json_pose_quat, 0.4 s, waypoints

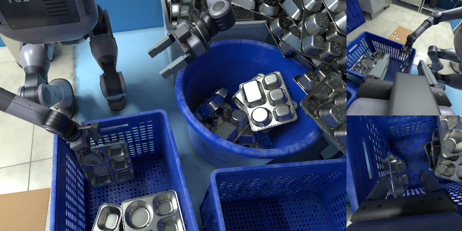R 468 77 359, 5 41 -91, 100 -1 6, 84. L 451 326 730, 17 -87 -47, -98 -19 1, 80. Camera 956 228 1210, -55 16 -82, 24 97 3
{"right": {"position": [0.468, 0.077, 0.359], "rotation": [0.127, -0.689, -0.694, -0.167], "gripper": 0.084}, "left": {"position": [0.451, 0.326, 0.730], "rotation": [0.330, 0.665, -0.543, 0.394], "gripper": 0.080}}

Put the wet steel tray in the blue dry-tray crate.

{"right": {"position": [0.467, 0.076, 0.445], "rotation": [0.128, -0.689, -0.694, -0.166]}}
